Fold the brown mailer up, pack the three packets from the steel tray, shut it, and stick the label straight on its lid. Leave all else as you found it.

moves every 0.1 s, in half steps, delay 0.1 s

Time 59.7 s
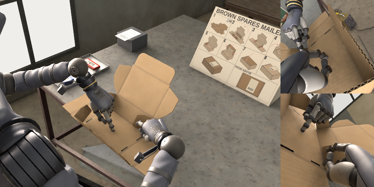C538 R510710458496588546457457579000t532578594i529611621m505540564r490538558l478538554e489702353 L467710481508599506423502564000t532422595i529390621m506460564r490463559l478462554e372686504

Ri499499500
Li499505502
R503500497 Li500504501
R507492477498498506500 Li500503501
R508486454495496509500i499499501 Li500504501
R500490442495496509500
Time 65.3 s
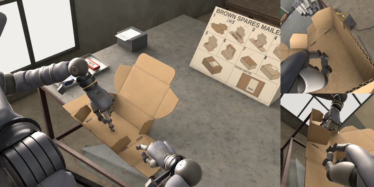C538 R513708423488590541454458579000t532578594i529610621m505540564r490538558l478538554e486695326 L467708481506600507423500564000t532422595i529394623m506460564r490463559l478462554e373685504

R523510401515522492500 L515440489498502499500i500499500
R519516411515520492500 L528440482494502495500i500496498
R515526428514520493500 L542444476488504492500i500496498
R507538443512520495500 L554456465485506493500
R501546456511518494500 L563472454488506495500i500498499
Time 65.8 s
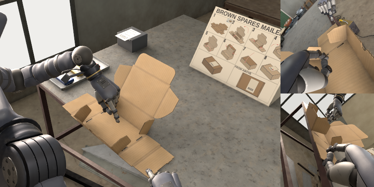C538 R517713401503584554467450580000t532578594i529610621m505540564r490538558l478538554e464697313 L476693475511599500425509566000t532422595i529391622m506460564r490463559l478462554e385682505

R498538472507512495500 L566490451491506498500
R498520487504506498500 L562510453494504500500
L547532461497502500500
L529552472498502499500
L516562485
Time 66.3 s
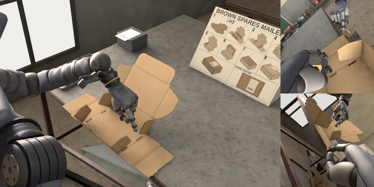C538 R517718398508582557471447580000t532578594i529610621m505540564r490538558l478538554e456698313 L490698463511599494428512568000t532422595i529390621m506460564r490463559l478462554e398684498

L509558489
L505548494500500500500
L503540497
L500534500
L499532502
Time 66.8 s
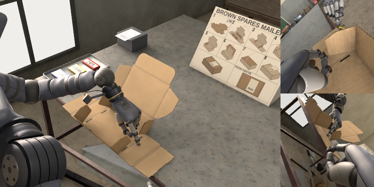C538 R517718398508582557470447580000t532578594i529610621m505540564r490538558l478538554e457698313 L492711462511599494428512569000t532422595i529390621m506460564r490463559l478462554e397688495

L500524503
L499516502
Li499502501
hold
hold
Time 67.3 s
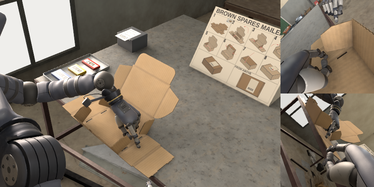C538 R517718398508582557470447580000t532578594i529610621m505540564r490538558l478538554e457698313 L492712462513599493428514568000t532422595i529388620m506460564r490463559l478462554e395689494

R498514517 Li499503502
R498526530 Li499504502
R501522527 Li499505502
R501510517 Li499505502
R502492513497494503500 Li499506502
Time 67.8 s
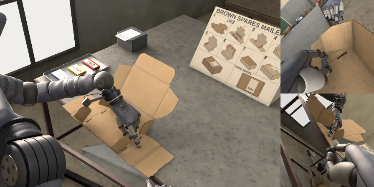C538 R517722403508582557470447580000t532578594i529610621m505540564r490538558l478538554e457700316 L492712462513599492429515568000t532422595i529388620m506460564r490463559l478462554e395689494

R507476514498488506500
R508474515496484507500 Li499506503
R508478515495480509500 Li499506503
R508480515494478510500 Li499506503
R508482515492478509500i499502499
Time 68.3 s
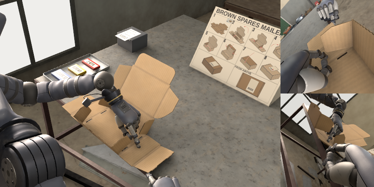C538 R518716406493584554461448576000t532578594i530608622m505540564r490538558l478538554e471698318 L492712462513599492428515568000t532422595i529389621m506460564r490463559l478462554e395689494

R508484518491478511500i499503499 Li499506502
R510486522490480512500
R509488523488480514500i498504498 Li500506502
R508488528488478514500i498504498
R509476542492476509500
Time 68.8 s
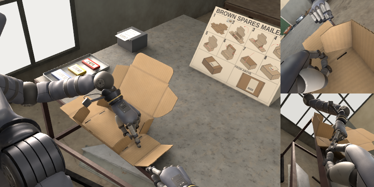C538 R519712411474586543451450571000t532578594i528609622m505540564r490538558l478538554e488694325 L492712462513599492428515568000t532422595i527389621m506460564r490463559l478462554e395689494

R508462555495476503500 Li501506502
R500462561497482500500i500503499 Li501506502
R490472560500488500500 Li502506502
R484484552
R480494544i500504499
